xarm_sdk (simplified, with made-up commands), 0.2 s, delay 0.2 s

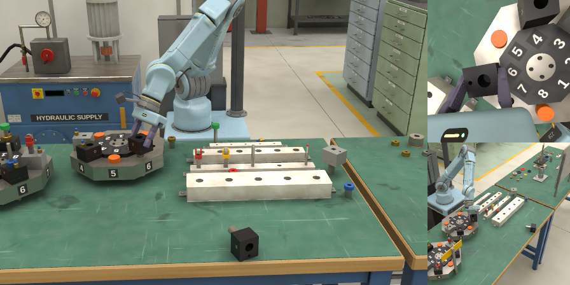R 528 -170 120, 39 -42 -82, -70 -71 2, 53. Base. Camera 1801 0 655, -92 4 -40, 5 100 0
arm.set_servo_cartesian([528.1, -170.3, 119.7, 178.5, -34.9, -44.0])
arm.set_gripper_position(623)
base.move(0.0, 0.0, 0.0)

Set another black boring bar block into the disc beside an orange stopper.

arm.set_servo_cartesian([527.9, -169.5, 110.8, 179.2, -35.0, -44.4])
arm.set_gripper_position(473)
base.move(0.0, 0.1, 0.0)
